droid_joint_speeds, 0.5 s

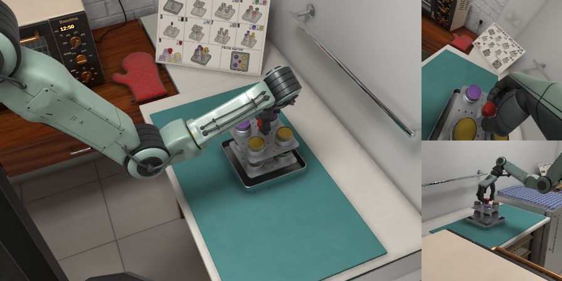R joints -12 25 84 35 -96 -66, 601 241 976, 1 0 -100, 6 100 0, 42, tips 19 26 149, 31 86 150, 8 87 150, -14 48 80. Torso joints 763. Camera 385 -657 1866, 5 69 -72, 99 -13 -6

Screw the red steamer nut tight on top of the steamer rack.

[-0.04, 0.35, -0.59, 0.04, -0.40, -0.94, 0.80, 0.000, 0.022, 0.000, 0.000, -0.023, 0.000, 0.000, -0.023, 0.000, 0.000, 0.000, 0.000, 0.000]
